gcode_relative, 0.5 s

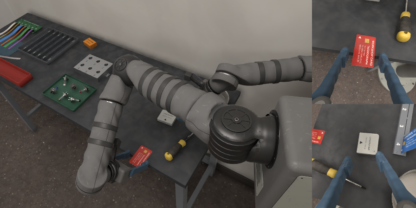R 316 394 79, 0 58 -82, 100 0 -1, 56. L 105 543 19, 65 -25 -72, -37 -93 0, 70. Camera -304 311 868, 62 19 -76, 20 -98 -8

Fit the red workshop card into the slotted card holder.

T2 G91 G1 X0.0 Y0.0 Z-4.2 A0.0 B0.0 C0.0 S49.1
